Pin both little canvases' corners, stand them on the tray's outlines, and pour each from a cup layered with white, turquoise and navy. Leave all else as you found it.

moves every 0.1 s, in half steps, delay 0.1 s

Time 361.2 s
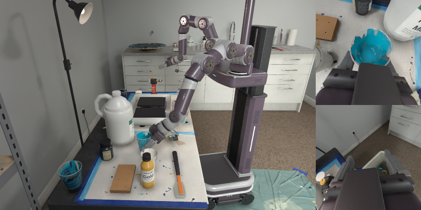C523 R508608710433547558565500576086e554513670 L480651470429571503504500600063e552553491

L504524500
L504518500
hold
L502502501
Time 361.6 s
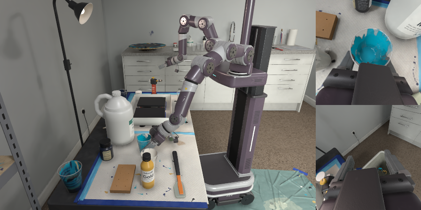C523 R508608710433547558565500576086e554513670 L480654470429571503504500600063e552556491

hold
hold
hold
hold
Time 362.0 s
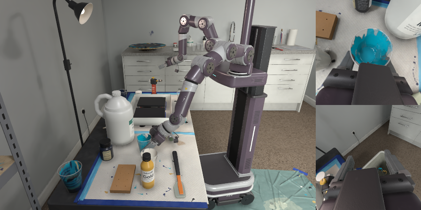C523 R508608710433547558565500576086e554513670 L480654470429571503504500600063e552556491

L502502501500500500523
hold
hold
hold
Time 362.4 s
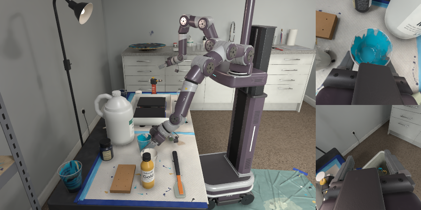C523 R508608710433547558565500576086e554513670 L480654470429571503504500600063e552556491

hold
hold
hold
hold
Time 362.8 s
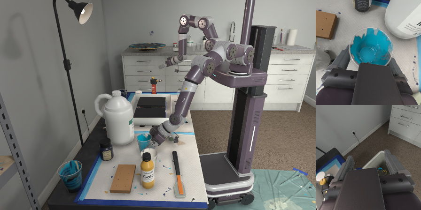C523 R508608710433547558565500576086e554513670 L480654470429571503504500600086e552556491

R501502498 L503498499
R488502488498498499500 L510486499
R473504475498496496500 L520472498
R452504455494494494500 L532450498
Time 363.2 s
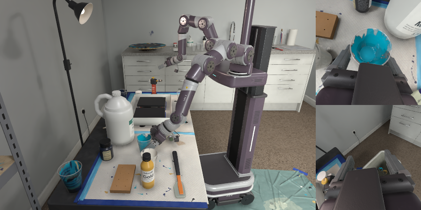C523 R506608708433548557565500576086e553512669 L482652470429571503504500600086e553554491

R435506437490490489500 L539432498
R426506430489488487500 L545420495500496500500
R425506427491488488500 L551418489502490501500
R426506425491488488500 L567434475501480505500
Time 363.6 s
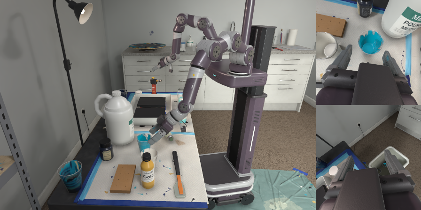C523 R489610692434558548558499581086e544510656 L492634468429570500500500600086e559533490

R425504427488488488500 L582456461500470507500
R425504427489488487500 L591472454500462507500
R425504427491486488500 L593476451499460509500
R427506428491486488500 L595478450497460510500
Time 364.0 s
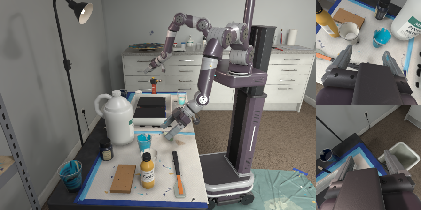C523 R474611678436567539552500586086e540509649 L509626460427566483477500597086e567525490

R426506430492488486500 L596478448498458508500
R426504430492488486500 L596480448496458507500
R427504431494488487500 L595480450496460507500
R438504440495490490500 L584482457496464507500
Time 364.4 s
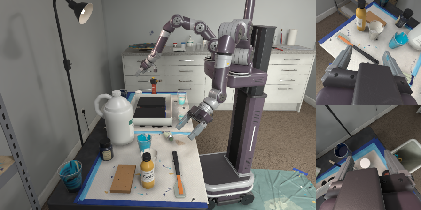C523 R456612660441576529543499590086e531512639 L532620448433561457445500584086e581519488

R448504450494492491500 L570486465494470506500
R453502458495492492500 L564486468495472504500
R455502459496492491500 L564486468495474504500
R456502457496492491500 L566486468495474504500
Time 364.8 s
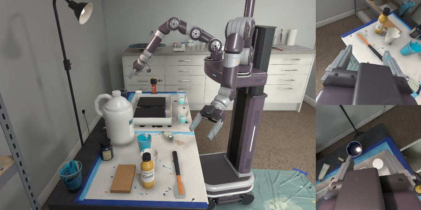C523 R445612649446581523538499593086e526517634 L547617441442557441429500570086e587517487

R455504454495492492500 L566486468495472504500
R461504460495492492500 L577484462495468504500
R470504468497494493500 L590480456492462505500
R484502481498496496500 L598478454492458505500
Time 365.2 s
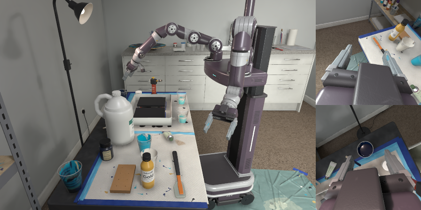C523 R436613641449584518533500594086e523523631 L561613433454553429416500555086e592515487

L600478455492460505500
R500500500 L583482463492468502500
L558488474495476501500
L530494485497486501500
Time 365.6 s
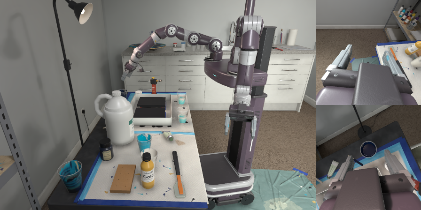C523 R435613639450585517532500595086e522526630 L580609425473548417405500531086e599514486

L512498496
hold
L502500501
hold
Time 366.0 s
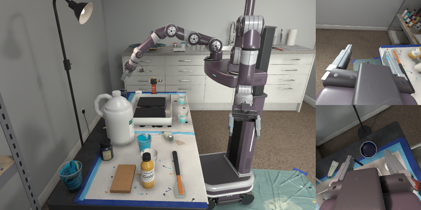C523 R435613639450585517532500595086e522526630 L582608424476547415404500527086e600513486

hold
hold
hold
hold
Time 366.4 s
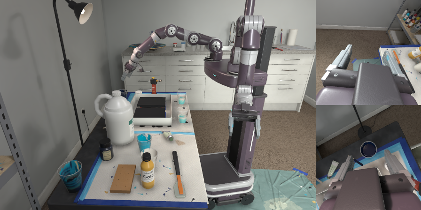C523 R435613639450585517532500595086e522526630 L582608424476547415404500527086e600513486

R502504501 L502502501
R502514501e500512500 L502514501e500512507
R502530501e500528500 L502530501e500530507
R502544501e500540500 L501544503e499542502
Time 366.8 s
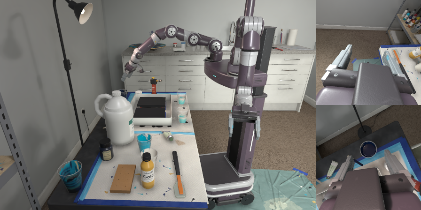C523 R435616639450585517532500595086e522529630 L582612424476547415404500527086e600517487

R502550501e498544499 L500550500e498548496
R502548501e498544499 L500548500e498546496
R502542501e500540500 L502542501e500540500
R502532501e503534499 L503532502e500530507
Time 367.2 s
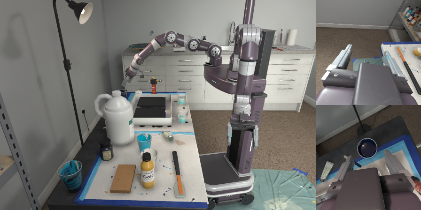C523 R435625639450585517532500595086e522537630 L582621424476547415404500527086e599525486

R502516501 L502514501e500514507
hold
L502502501
hold
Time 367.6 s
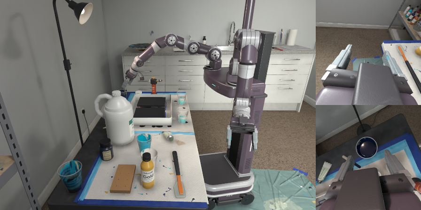C523 R435628639450585517532500595086e522541630 L582623424476547415404500527086e600529487

hold
R499512497
R496528495
R490546497502500504500
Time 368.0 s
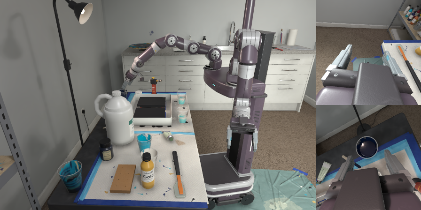C523 R434631639450585517532500595086e521544630 L582624424476547415404500527086e600529487

R486562501502500508500
R481566505502500508500
R480564506502498508500
R480558506
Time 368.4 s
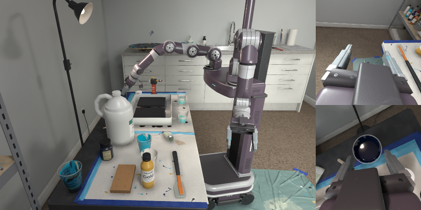C523 R431645639446582518532500595086e518557630 L582624424476547415404500527086e600529487

R479548508501500505497
R483538509501500503496
R487528506500500500497
R493514503
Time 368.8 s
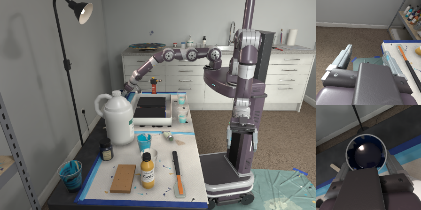C523 R427653641445581519532500595080e518567630 L582624424476547415404500527086e600529487

R497504501501500503497
hold
R502502501500500500497
hold
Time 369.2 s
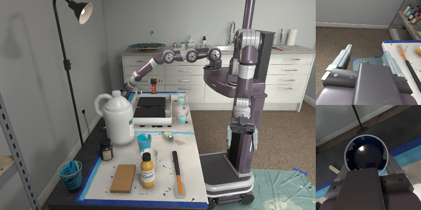C523 R426654641444581519532500595074e518571630 L582624424476547415404500527086e600529487

R502502501500500500497
hold
R500500500499500502497
hold
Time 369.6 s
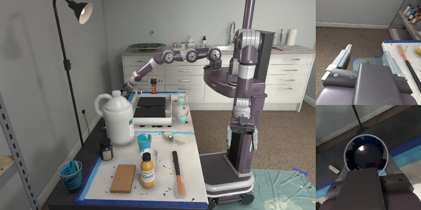C523 R426654641444581519532500595068e518571630 L582624424476547415404500527086e600529487

R502502501500500500497
R502502501
R502502501500500500497
hold
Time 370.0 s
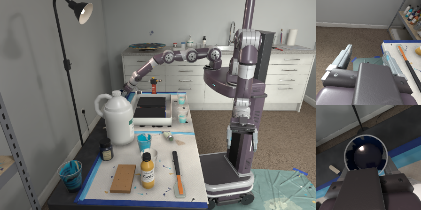C523 R426654641444581519532500595065e518571630 L582624424476547415404500527086e600529487

R502498501
R501484503
R502464501
R519438495499506502500
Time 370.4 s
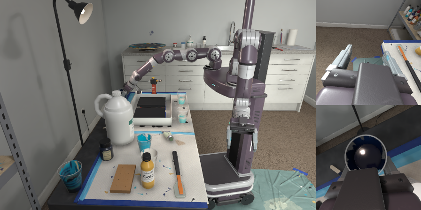C523 R426650641444581519532500595064e518566630 L582624424476547415404500527086e600529487

R544424489496514502497
R571432482493524500496
R591452478489530498508
R602470475487534499500
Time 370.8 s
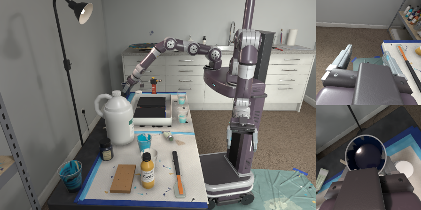C523 R440636637446581523546505588063e522542627 L582624424476547415404500527086e600529487

R607480473487534499508
R607484473487534499500
R607488473486536501500
R607492473487536502500
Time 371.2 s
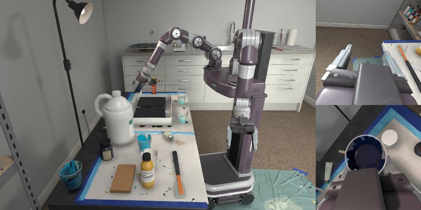C523 R460631632452583527565513575063e528530622 L582624424476547415404500527086e600529487

R608494472487536502500
R610496473486536503500
R607498473488536504500
R607500473488536504500
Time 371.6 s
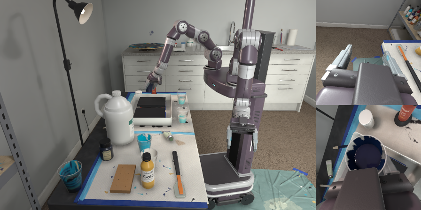C523 R486629625457585532583523550063e540518615 L582624424476547415404500527086e600529487

R607500473488536504500
R605498472490536505500
R605498472489536507500
R604498474490536508500
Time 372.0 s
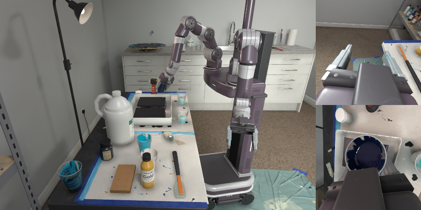C523 R506628619462585535591530527063e548514609 L582624424476547415404500527086e600529487

R599498476491534506500
R576500483494526506500
R551502489495516504500
R526502495497508501500
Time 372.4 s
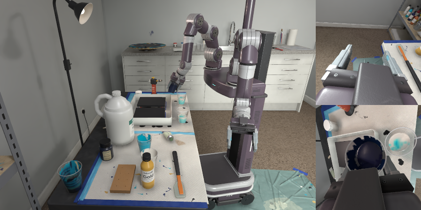C523 R525627614464585538593537504063e559511602 L582624424476547415404500527086e600529487

hold
R501502503500502500500
hold
hold
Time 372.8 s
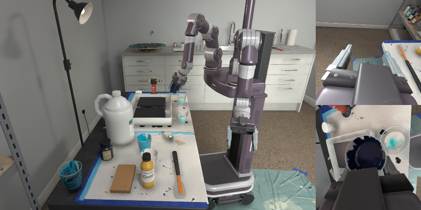C523 R526627614465585539593537503063e559511601 L582624424476547415404500527086e600529487

hold
R503502499
R509504496495506501500
R515506495491514504500
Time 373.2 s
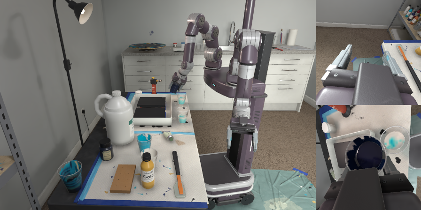C523 R527627614465586538593537502063e560511601 L582624424476547415404500527086e600529487

R509504501485530510500
R500502507482542517500
R492498516484546523500
R488498521486544524500
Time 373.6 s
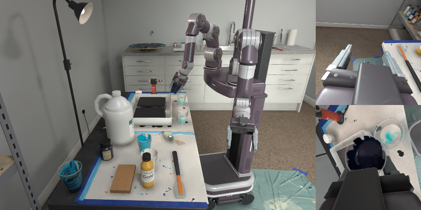C523 R528628614466586537586545475063e561511602 L582624424476547415404500527086e600529487

R488496521487542525500
R490494520492540525500
R494494522493536526500
R495496520495532527500
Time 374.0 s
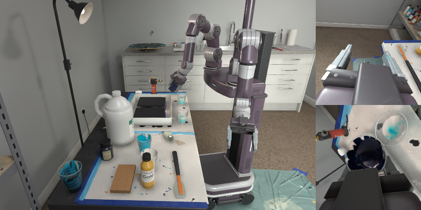C523 R525626619462583541563556446063e562512605 L582624424476547415404500527086e600529487

R497496517498528527500
R500498516499526525500
R500500512499520521500
R502500508500514516500
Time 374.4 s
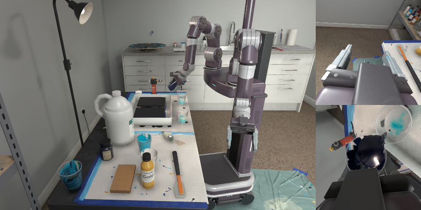C523 R524626623455575549536565433063e563515604 L582624424476547415404500527086e600529487

R502502508501510514500
R502502508502508513500
R501502505500506507500
hold
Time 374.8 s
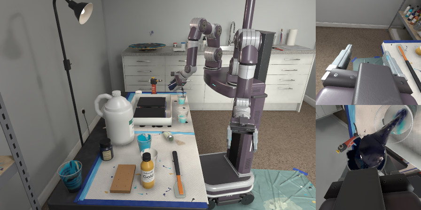C523 R525625624452570552526568432063e564517602 L582624424476547415404500527086e600529487

R500502500
hold
hold
R500502500499498497500
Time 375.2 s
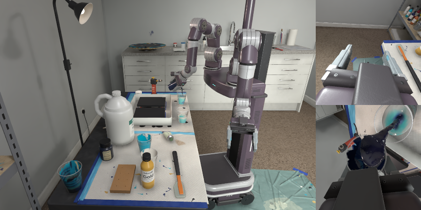C523 R525625624452571552526568431063e564517602 L582624424476547415404500527086e600529487

R500502493499488486500
R501502487500474469500
R505506477504460458500
R508510472507448453500
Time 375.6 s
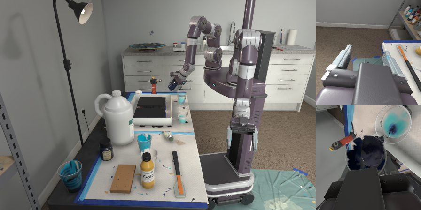C523 R525626621459579545551561440063e563513604 L582624424476547415404500527086e600529487

R513512466513436452500
R521508466518426455500
R530500469525418459500
R534494474529420464500
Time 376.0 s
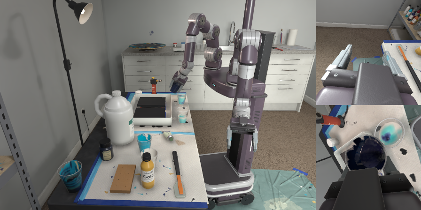C523 R528627614466586537588544479063e561511603 L582624424476547415404500527086e600529487

R525492485524442475500
R514494492514468488500
R508492484506486494500
R502490466
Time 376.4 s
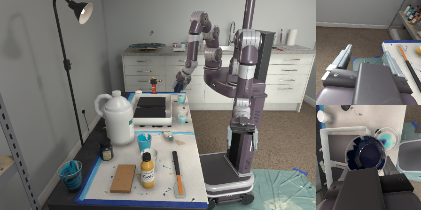C523 R533625610466586537594529520063e564508599 L582624424476547415404500527086e600529487

R500492434500494500500
R497496407500490500500
R497498396500486500500
R497500393498486499500
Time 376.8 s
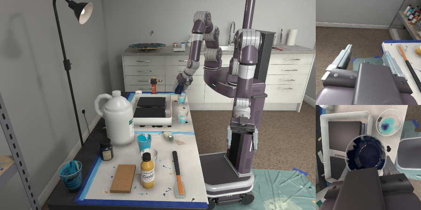C523 R533623594464586536593528525063e567508593 L582624424476547415404500527086e600529487

R498500391498486499500
R498500391498484499500
R498500391497484501500
R497500393499486502500
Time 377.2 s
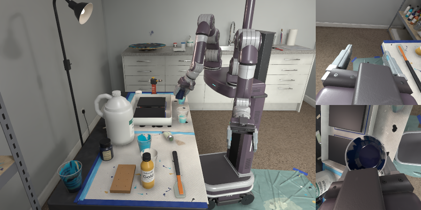C523 R532623567460586531589528537063e572513580 L582624424476547415404500527086e600529487

R496502395500486500500
R497504400498488499500
R499508425497492501500
R498512452
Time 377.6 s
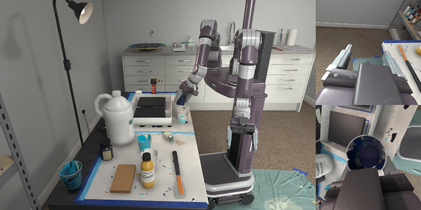C523 R532624546458586528586527544063e574521572 L582624424476547415404500527086e600529487

R497508477
hold
hold
hold
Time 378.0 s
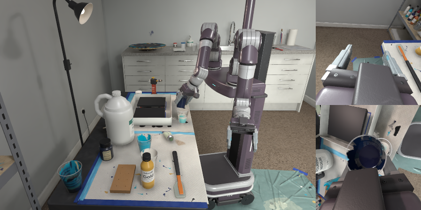C523 R532625543458587527585528544063e574523570 L582624424476547415404500527086e600529487

hold
hold
hold
hold
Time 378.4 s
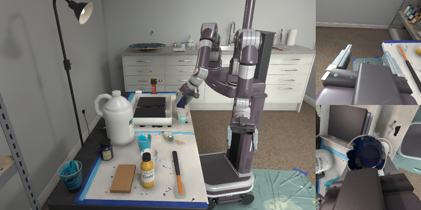C523 R532625543458586527585528544063e574523570 L582624424476547415404500527086e600529487

R485498493484528507500
R469498486469558512500
R463512487466566517500
R464524490470566522500
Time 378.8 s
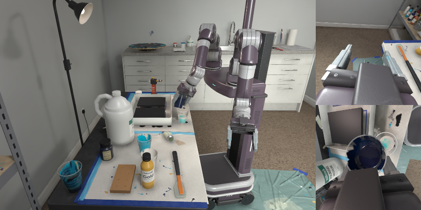C523 R526625540460588526591540507063e570526570 L582624424476547415404500527086e600529487

R471516499475562527500
R476504509477556530500
R482496517481548531500
R488494521485540528500
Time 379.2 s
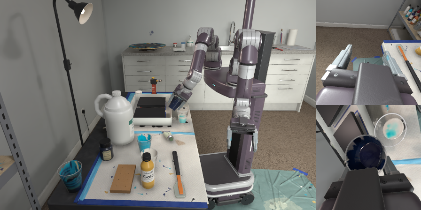C523 R521627541454584529577554466063e569529568 L582624424476547415404500527086e600529487

R493496519490534529500
R496498519492530528500
R497498517492526528500
R500500516494524529500
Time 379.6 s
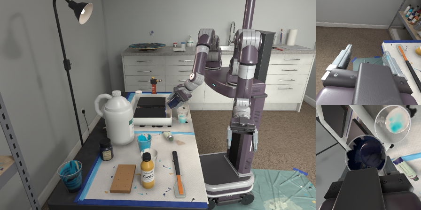C523 R519626545444574536549565442063e571531567 L582624424476547415404500527086e600529487

R501502514496520530500
R502504513496516530500
R503502511497516528500
R503502511498514527500
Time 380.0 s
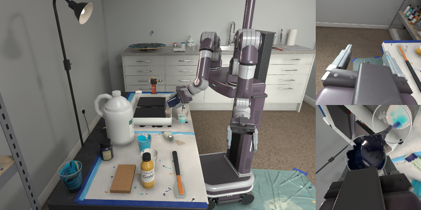C523 R519626547434563541528571435063e573535564 L582624424476547415404500527086e600529487

R505500508498510522500
R506498506501506517500
R504498505501504514500
R504500505499504513500
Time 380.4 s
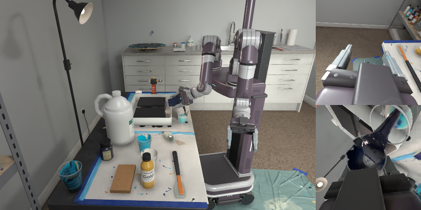C523 R520625548428553545512574434063e575540562 L582624424476547415404500527086e600529487

R502500504499504509500
hold
hold
hold
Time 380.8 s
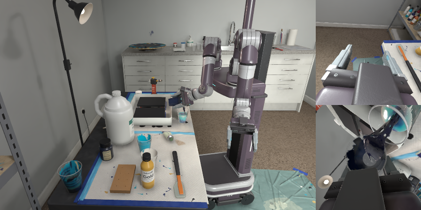C523 R520625549426549547507574433063e576542561 L582624424476547415404500527086e600529487

hold
hold
hold
hold
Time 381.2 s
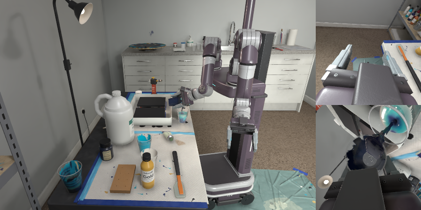C523 R520625549426549547507574433063e576542561 L582624424476547415404500527086e600529487

hold
R499502502501498498500
R496506500500494484500
R493508496500490469500
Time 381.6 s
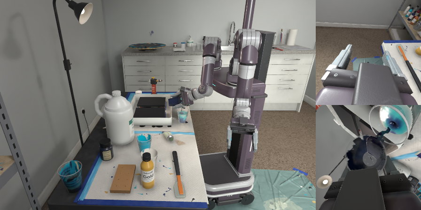C523 R520626549427550546509574434063e576542561 L582624424476547415404500527086e600529487

R495504492501484463500
R497498489503478460500
R500498484506472455500
R502502480509466454500
